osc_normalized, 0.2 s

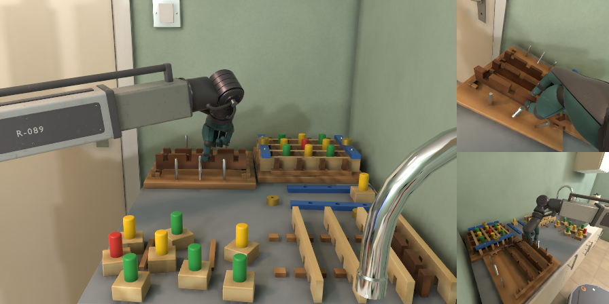R 631 248 1000, -19 6 -98, 31 95 0, 0, tips 16 37 122, 16 60 122, 7 32 70, -8 29 64, -17 31 56. Base. Camera 395 -814 1338, 26 92 -29, 96 -27 1

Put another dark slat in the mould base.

[-0.006, 0.001, -0.017, -0.001, 0.000, -0.008, 1.00, 0.000, 0.000, 0.000, 0.000, 0.000, 0.000, 0.000, 0.000, 0.000, 0.000, 0.000, 0.000, 0.000, 0.000, 0.000, 0.000, 0.000, 0.000]
